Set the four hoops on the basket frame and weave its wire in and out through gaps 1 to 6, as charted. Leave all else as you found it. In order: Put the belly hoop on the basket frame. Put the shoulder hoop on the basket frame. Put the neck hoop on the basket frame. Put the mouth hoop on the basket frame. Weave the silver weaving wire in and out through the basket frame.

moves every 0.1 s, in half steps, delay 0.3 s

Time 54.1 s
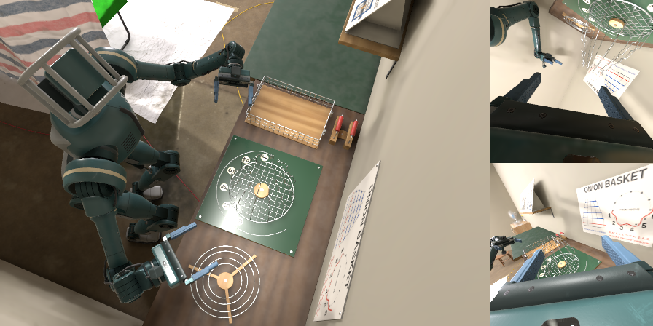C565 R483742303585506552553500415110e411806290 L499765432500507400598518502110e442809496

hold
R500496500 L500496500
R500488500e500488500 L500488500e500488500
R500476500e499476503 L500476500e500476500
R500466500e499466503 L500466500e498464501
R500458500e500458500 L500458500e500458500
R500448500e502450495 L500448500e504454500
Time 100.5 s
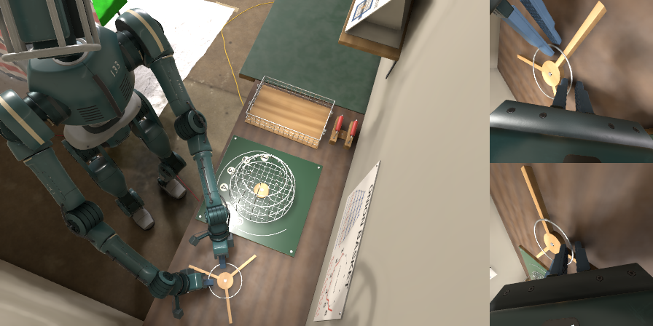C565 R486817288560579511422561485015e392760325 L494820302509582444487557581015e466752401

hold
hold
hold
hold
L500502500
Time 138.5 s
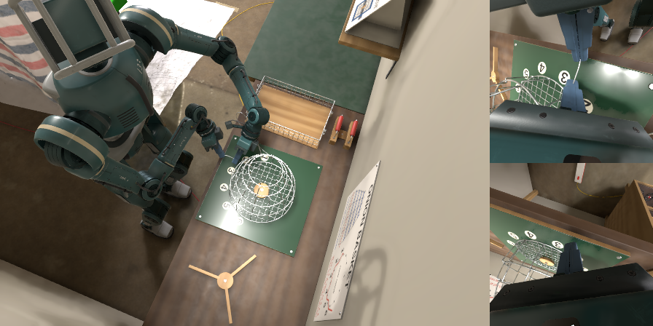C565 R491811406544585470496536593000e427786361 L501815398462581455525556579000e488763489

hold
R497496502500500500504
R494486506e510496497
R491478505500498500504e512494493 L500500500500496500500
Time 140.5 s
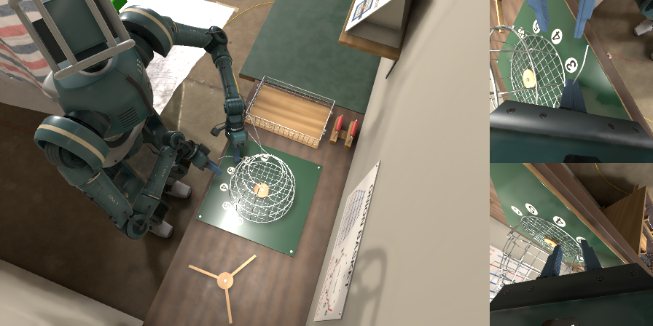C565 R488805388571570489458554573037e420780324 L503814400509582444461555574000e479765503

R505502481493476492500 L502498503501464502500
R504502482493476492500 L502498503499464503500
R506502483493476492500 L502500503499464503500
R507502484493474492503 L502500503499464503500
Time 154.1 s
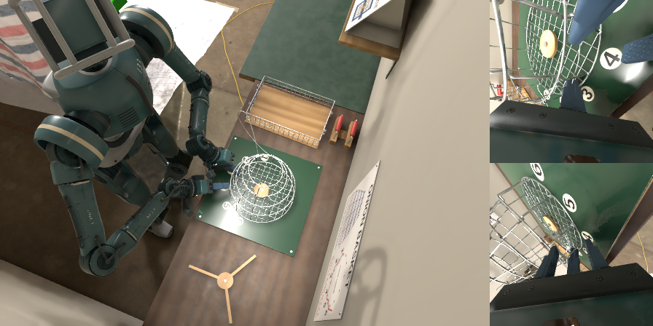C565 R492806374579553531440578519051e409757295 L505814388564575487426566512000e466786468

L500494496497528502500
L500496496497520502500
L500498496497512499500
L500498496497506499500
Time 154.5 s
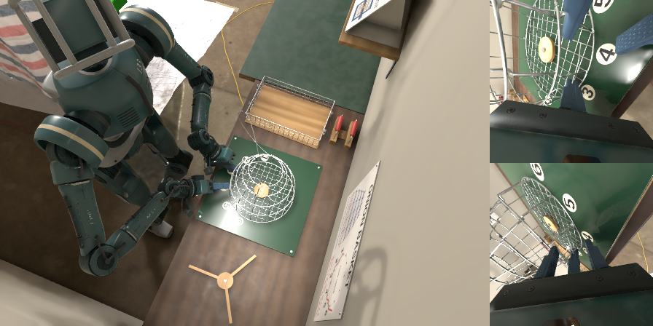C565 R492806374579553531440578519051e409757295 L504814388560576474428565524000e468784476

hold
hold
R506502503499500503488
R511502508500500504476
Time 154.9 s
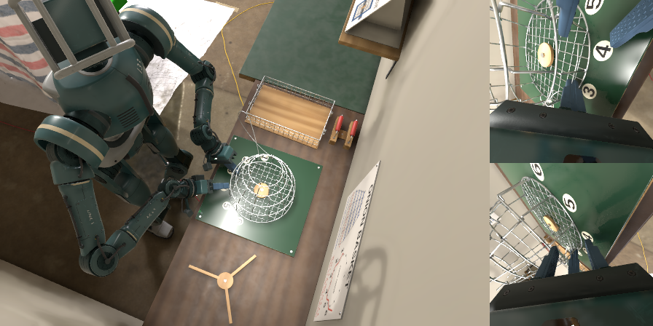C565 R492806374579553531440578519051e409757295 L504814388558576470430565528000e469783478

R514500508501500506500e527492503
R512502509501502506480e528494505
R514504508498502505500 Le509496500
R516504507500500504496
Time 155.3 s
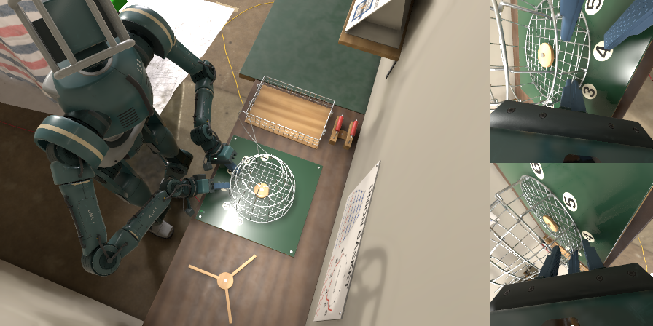C565 R494806375578555532439577519033e412756295 L504814388558576469430565528000e469783478

R516508507
R517512506
R517514506
R516514505498502501500
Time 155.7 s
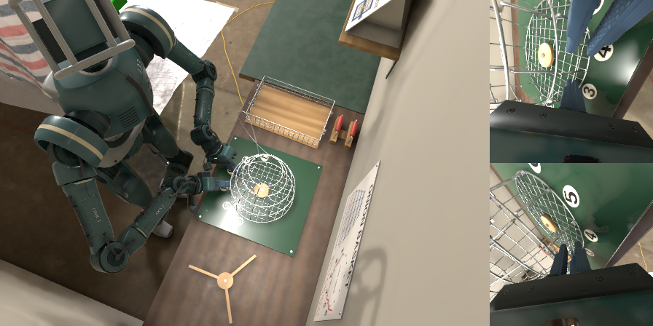C565 R497807377576557531436574519016e417756297 L504814388558576469430565528000e470783478

R509506504
R503502501
hold
R500500500500500500484
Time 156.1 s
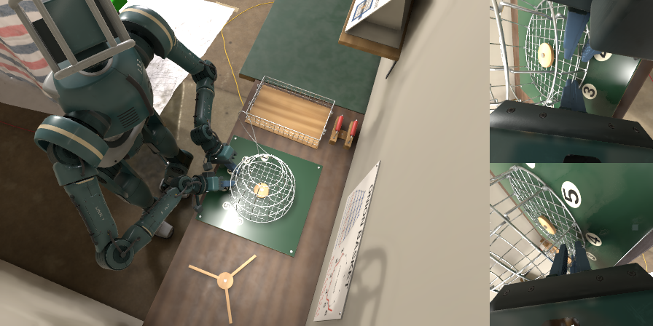C565 R501810378576558530436574519016e420758299 L504814388558576470430565528000e470783478

hold
hold
hold
hold
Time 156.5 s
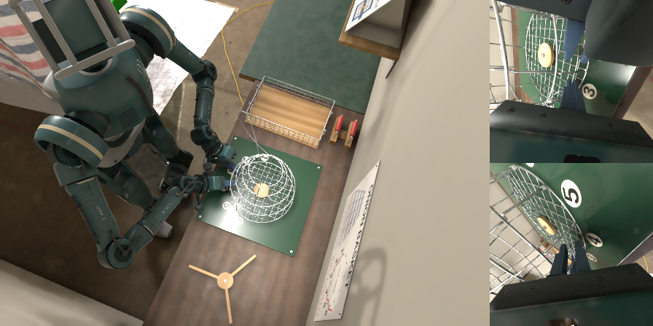C565 R501810378576558530436574519010e420758299 L504814388558576469430565528000e470783478

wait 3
R501500497
hold
hold
L500498496500502500512
hold
L498500497
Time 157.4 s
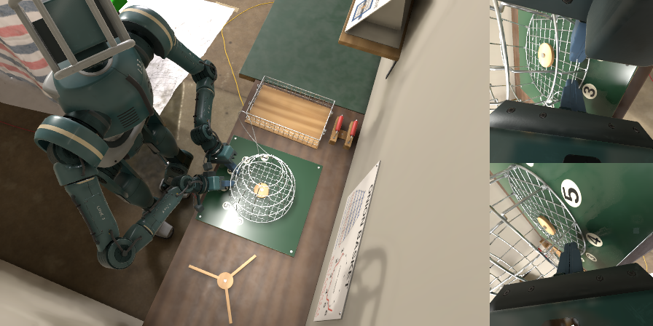C565 R501810378576558530436574519000e420758299 L504814388558575469430565528000e470783478

hold
R495500496501502502500 L495494503
R491500491499508503500 L484484509
R483500486496514505500 L474480507499504503504
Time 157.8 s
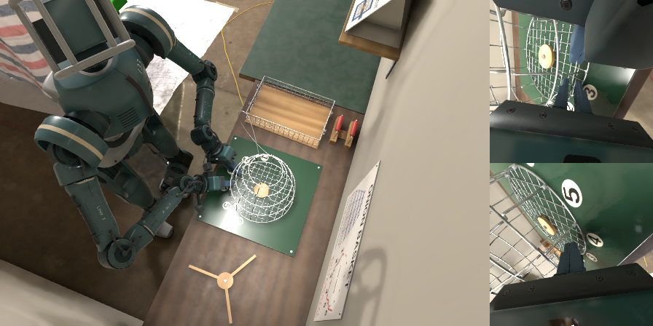C565 R501810378576558530436574519000e420758299 L504814387558575469430565529012e470783478

R474502482494522506500 L467482498496512505500
R465504474495526507500 L462486489492522507504
R456504467496526509500 L459490479491528509500
R454504459499524510500 L464492472491530509503
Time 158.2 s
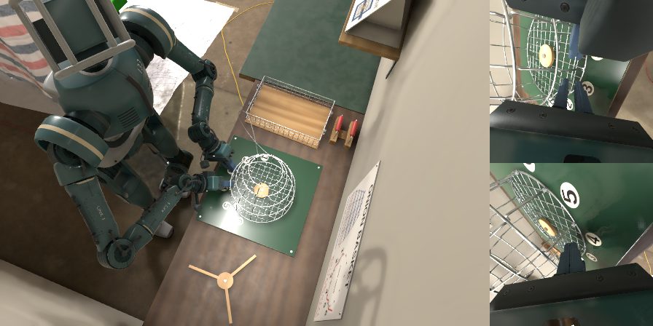C565 R500809378576559526436573522000e419759300 L501811388557576468430565529016e470783479

R454502455500522509500 L472494465491532509500
R454504455500518509500 L479496462491532509503
R462504460502512508500 L487498459490532510500
R464502460501508506500 L492498456490532510503
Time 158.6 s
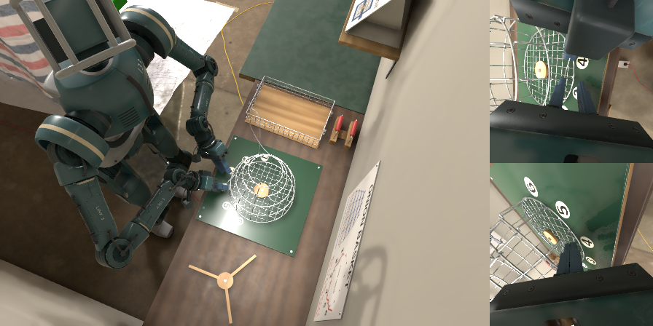C565 R494810373577563511437570533000e416761300 L493809384544577453432563539023e471781483

R464502460500506504500 L495498455491532509500
R466502464502504503500e468476479 L495498462491528509500
R471502468502504503500e473476481 L496498472492522507500
R478502473 L498498485496512505500
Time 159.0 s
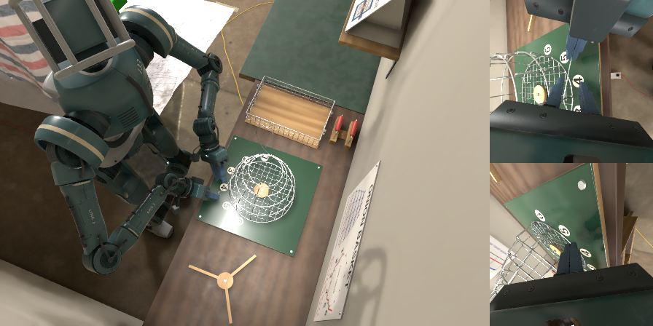C565 R487810364574567505437567540000e408759296 L490808375525576439439561551029e476778482

R483504482 L500498491498506501500
hold
hold
hold
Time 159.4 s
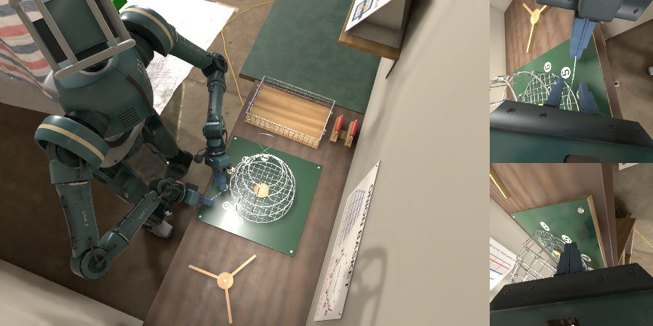C565 R483810358574568504437565543000e403755292 L489808369510573433444560557029e481775480

L498504497496498500496
L497508495489498501488
L496512493488498502500
L497514490487498501500
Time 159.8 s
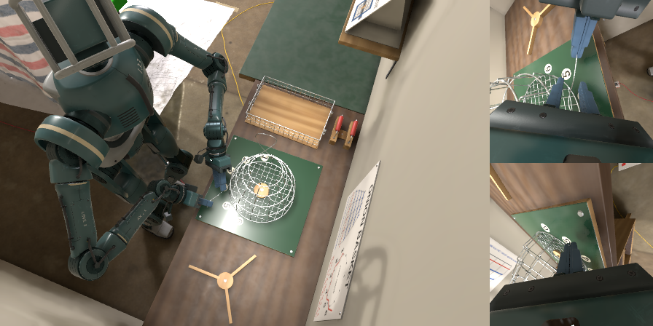C565 R482810358574568505437565543000e402755292 L489808368510572431445561557026e480775480

L498516485489500501500
L499514482
L500514484
L501512486499500498497
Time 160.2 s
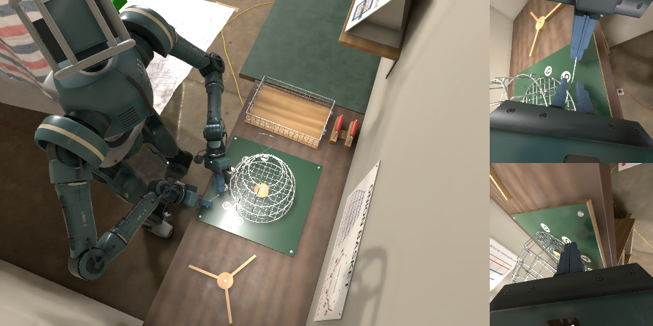C565 R482810358574568505437565543000e402755292 L488811366509565425443565550017e477777481

L500506491499500498497
hold
L499500498
L499500498500498500486
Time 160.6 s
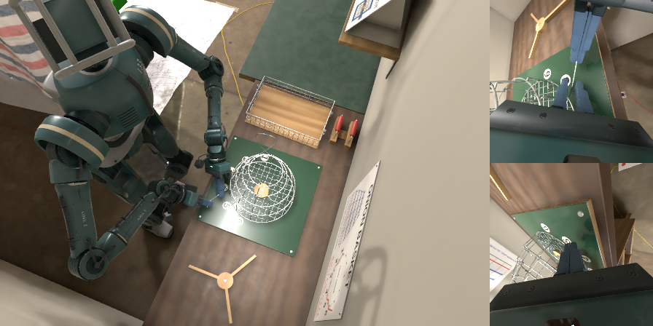C565 R482810358573568505437565543000e402755292 L489814363510565424444566550014e477778479

hold
hold
hold
hold
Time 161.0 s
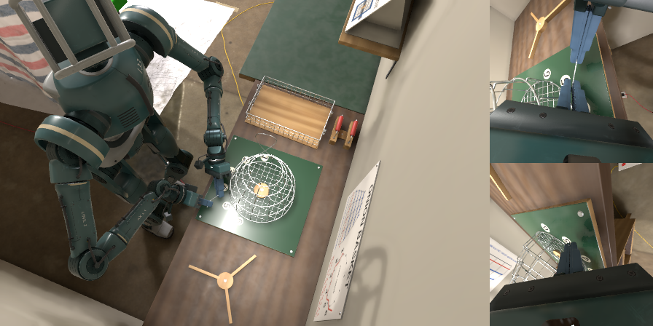C565 R482810358574568505437565543000e402755292 L489814363510565425443566549001e476779479

hold
R494504494499502503512
hold
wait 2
R498500501498500501504
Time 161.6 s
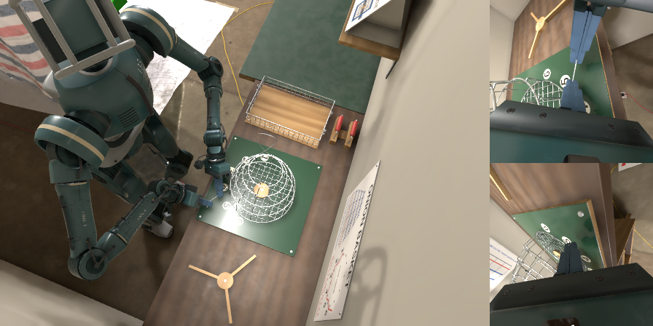C565 R482810357573568504437565543008e402755292 L489814363510565425444566549000e476779479

R494494501
R487488501500498500504
R486482496 L497500499501498502500
R490480494500494500504 L497500499501490502500
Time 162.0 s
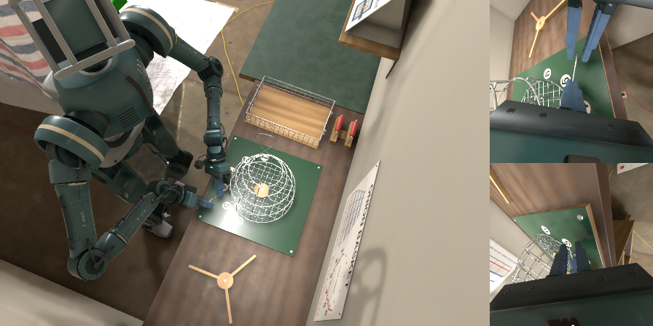C565 R481810357573569503437565543016e402755292 L489814363511565425444566549000e476779479

R502482487499488498500 L499500498502480503500
R519490480500482496504 L498500497503472505500
R531494474500476496500 L497502499503466505500
R536494471498474497503 L496502500503464505500
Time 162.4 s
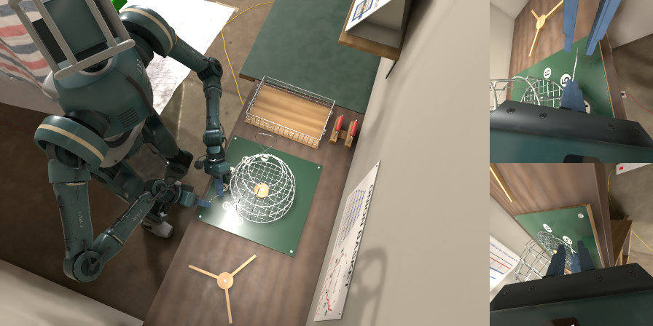C565 R479806356573568506436565540024e399750289 L489814363514565426441566547000e473781478

R536494473498474497500 L496500500503464505500
R535494476500474496503 L496500500503464505500
R533494477500474496500 L496500500503464505500
R529496482498474497500 L494500501501466506500
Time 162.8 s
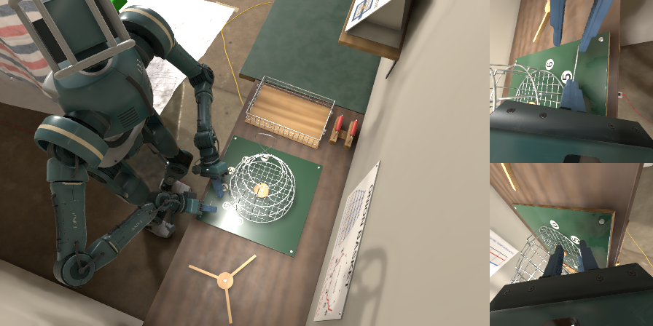C565 R485805351573566516432568529031e398745287 L489814363528568432430563534000e466786474

R526496485498474497500 L494500501500464504500
R525498488500474496504e531460494 L496500500500464504500
R523500492500474496500 L496500500500464504500
R522500495500476496500 L497500499500464504500e470506462
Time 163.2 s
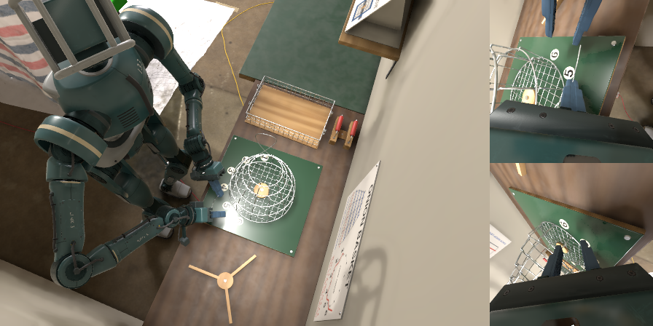C565 R492804346571564530430570514034e399738285 L489814364542570442421560515000e456790468

R516498496498482497500 L495500498499474503500e498498476
Le524492494
R501500497 L496500497e536490503
R502502499500496500503 L496500497499494503500e519494497
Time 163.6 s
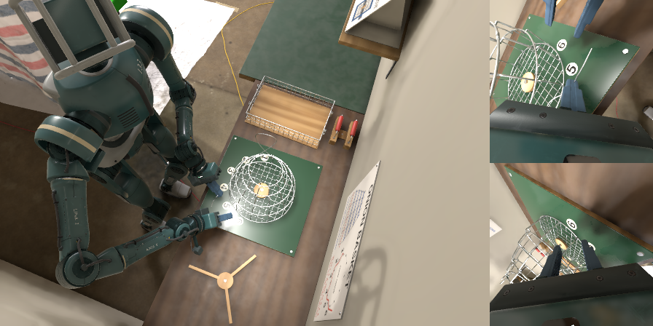C565 R497804345566562543432573499038e407729284 L489814364555571456419558493000e448793460

R512502500501484497500 L496500500499480503500e483502477
R520500498500476496500 L496500500497470504500
R520500496497474495500 L496500500497466504500e488498466
R519500497497474495503 L494500501497464504500e506492465
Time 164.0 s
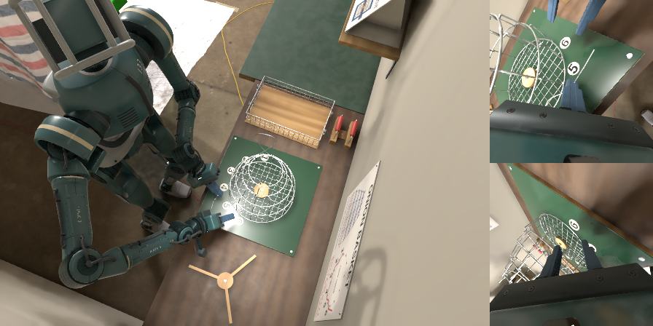C565 R498804344564562545432573495041e411726284 L490814364557571460419557487000e453791459

R517500497498476497500 L496500500496464505500e508492466
R512500498498480497500e531490515 L496500500495472503500e512492473
R506500499499490498500e510500506 L496500500498486501500e523490487
L495500498e532488496
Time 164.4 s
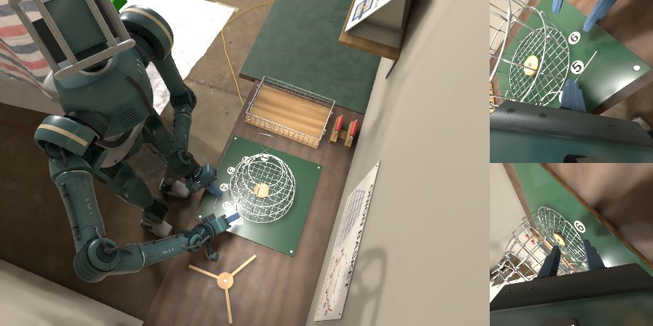C565 R502804343555560557438576480044e426715290 L490813365565572476425555463000e451790450

R503500501500496500500 L495500498499494503500e526488493
R509502500499486498500e516504507 L494500501497480504500e503494480
R512502498498482497500 L494502501497474502500
R506502499499488498500 L495502498497484502500e506492483
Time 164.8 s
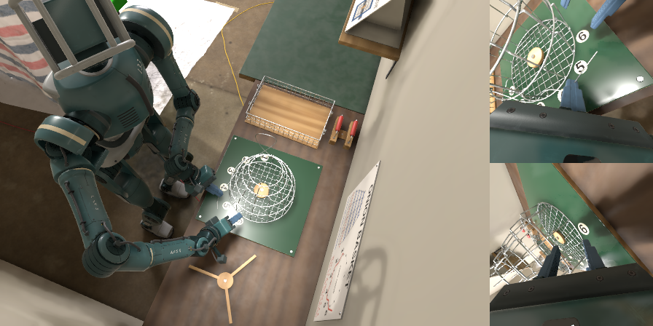C565 R504804343552560560440576475044e427715290 L490813365567572481429555456000e455789448

R502500499 Le528486493
R502500499499496498504 L495500498499496503500e527486492
R508502498498488497500e507510505 L493500499497482504500e504492479
R512502498500480496500e517514509 L494500501495470503500
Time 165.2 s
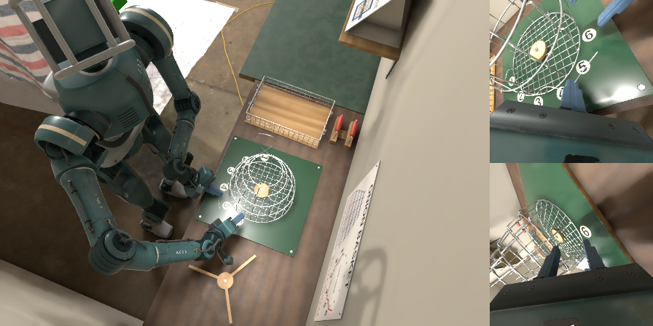C565 R505805343546560565444577469044e431716292 L490814365569572489435553445000e457787445

R514502497500478496500e517518511 L492500502495466503500e490492465
R512502498498478497500e515518510 L491500500495468503500e499484466
R508500498498484497500e511514508 L493500499497476502500e501486472
R504502500499490498503e505512504 L492502498497482504500
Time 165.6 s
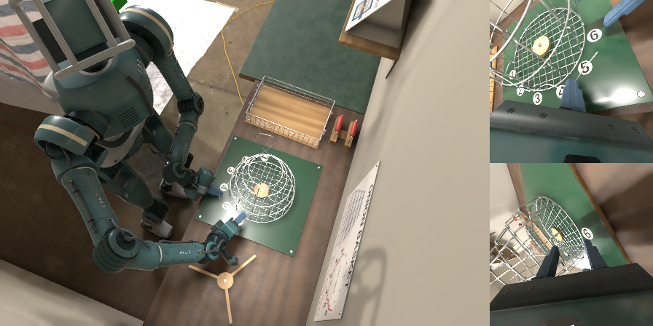C565 R507805342540560569450578462048e434719294 L490814366569572498444551435000e459785439

L492500498
R501500497500498500500 L492500498499496503500
hold
R500500500
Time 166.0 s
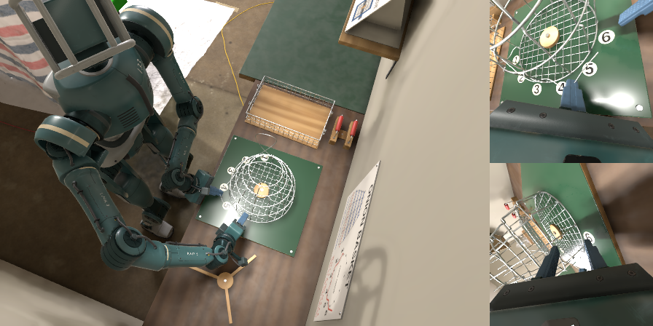C565 R509805342534560573456578456051e435721295 L490814366568573507455550426000e459783436

hold
hold
hold
hold
hold
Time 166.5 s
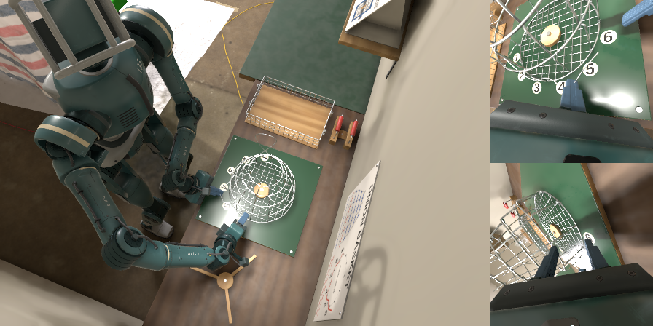C565 R509806342533560573456578456051e436721295 L490814367568573509456550425000e458783435

hold
hold
R497498499
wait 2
L493500495498506501500
L494498494500514500500
L495498496503524501500e521500521
L497500495503530501500
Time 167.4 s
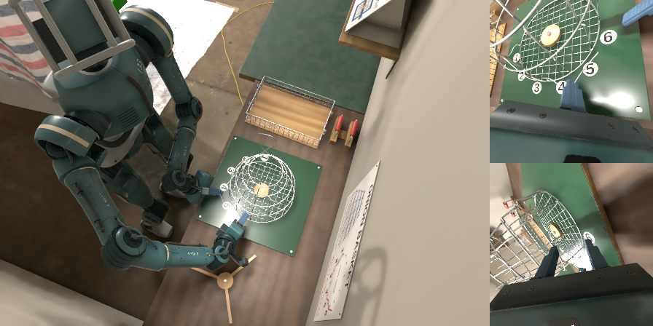C565 R509805342533560573456578456051e435721295 L490814366568573508456550425000e459783436

L501500493502534499500
L502498495502536499500
L502498495502536499500
L502500495503534498500
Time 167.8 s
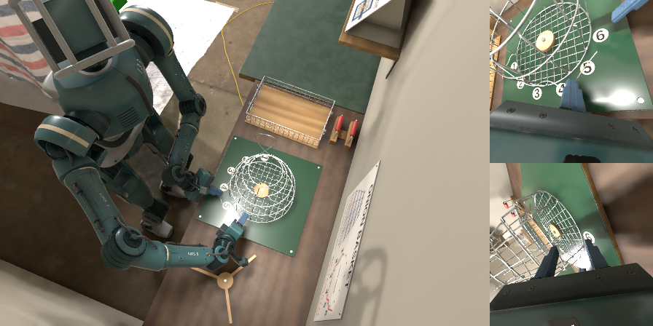C565 R509805342533560573456578456051e435721295 L490814366569572497443551436000e463783442

L502500495503536498500
L502498495503536498500
L502498495503534498500
L503500494503534498500
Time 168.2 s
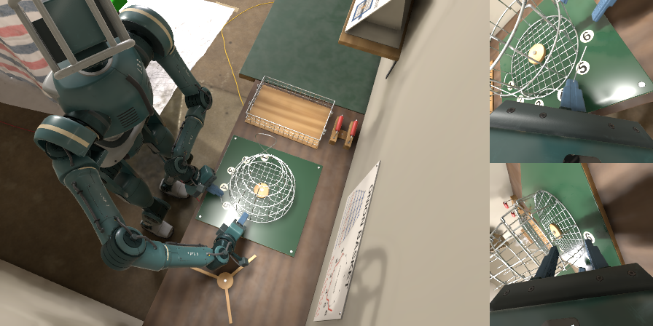C565 R509805342533560573456578456051e435721295 L490814365567572480429553454000e469782449

L503500494503534498500e533484530
L502500492503536498500
L501500490502536499500
L499500487502534499500
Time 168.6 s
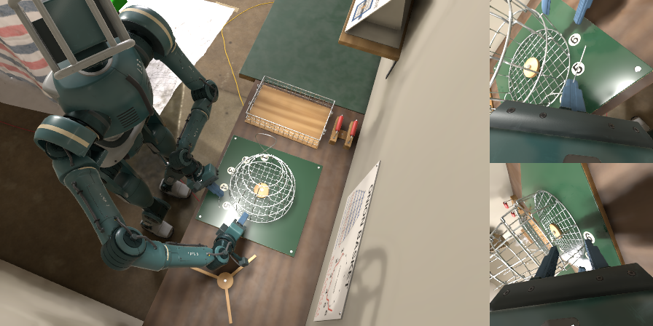C565 R509805342533560573456578456051e435721295 L491813364561572468421555473000e473781454

L499500482503534498500
L497500479503536498500
L496500477503536498500
L496500477502534499500
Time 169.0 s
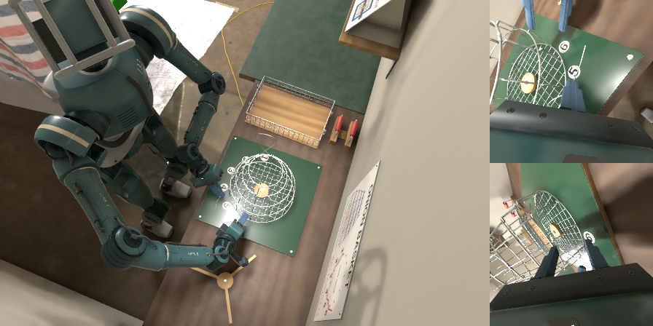C565 R509805342533560573456578456051e435721295 L491813363552572454417556495000e479777460

L496500477502534499500
L496500477503534498500
L497498481502526499500
L497498486500518500500
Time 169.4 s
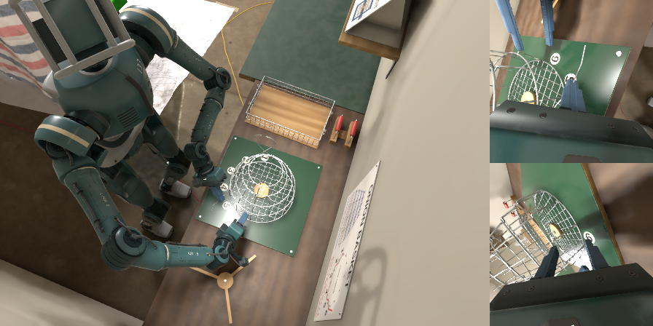C565 R509805342533560573456578456051e435721295 L491813359539573444420557518000e485772462

L497500490500512500500
hold
hold
L498502497499494503500
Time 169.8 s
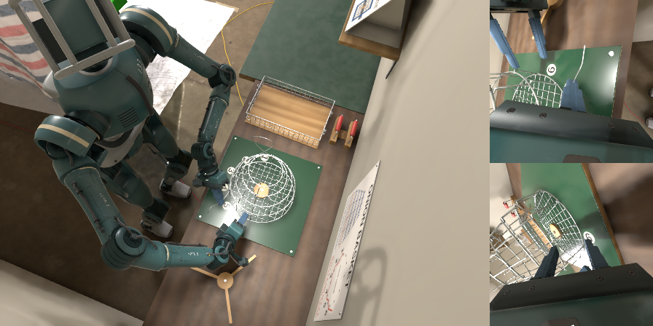C565 R509805342533560573456578456051e435721295 L490813355528574439426557535000e489768461

L499502498501486506500
L499502498503476510500e492508482
L497502499504470511500
L497502502504466511500
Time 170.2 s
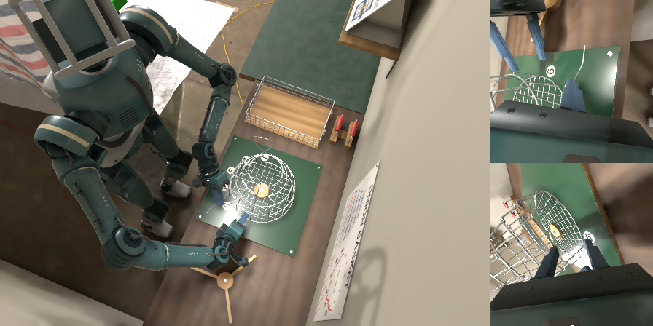C565 R509805342533560573456578456051e435721295 L490814355529575440424556534000e488768461

L495502503505464513500
L496502505505464513500
L497504506505464513500
L495504507505464513500
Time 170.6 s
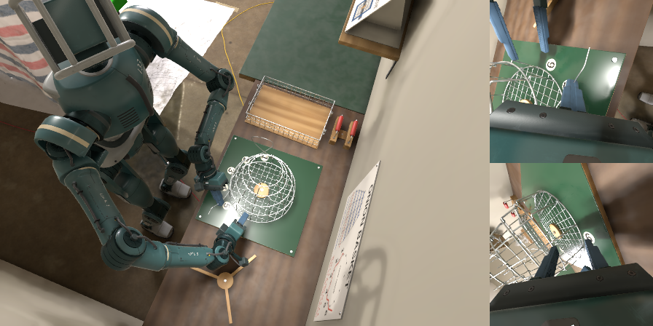C565 R509805342533560573456578456051e435721295 L490814356534578448416550520000e486770457

L495502507505462513500
L495504507504462511500
L495504507504462511500
L495504507504462511500
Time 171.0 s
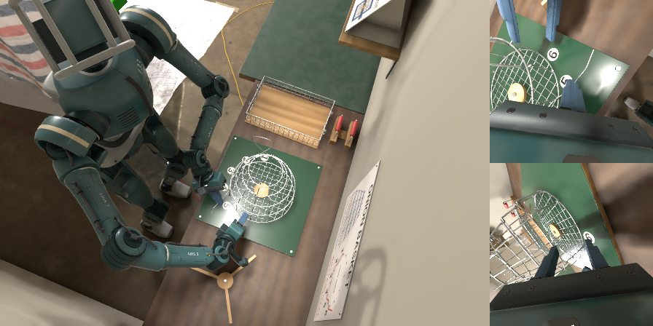C565 R509805342533560573456578456051e435721295 L490814357538583460409541498000e482773451

L496502509503462510500
L496502509502462508500
L494504510501462506500
L495504512501460506500
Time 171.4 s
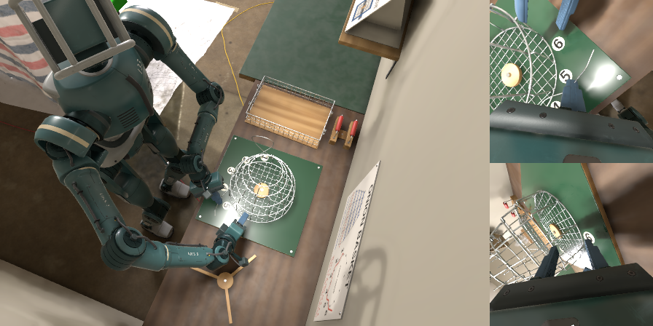C565 R509805342533560573456578456051e435721295 L489814358541587473410534475000e477776446

L497502511500460504500e483502477
L498502513501460502500
L498502513500460500500
L498504513500460500500
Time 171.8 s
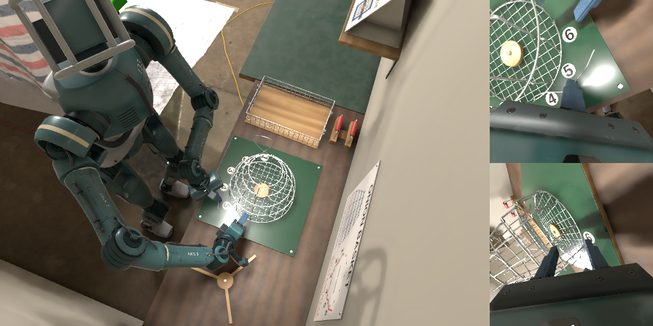C565 R509805342533560573456578456051e435721295 L488815360542590486420530448000e472777440

L498502513501460502500
L498502513503462501500
L501504513502462499500
L498504513502460499500
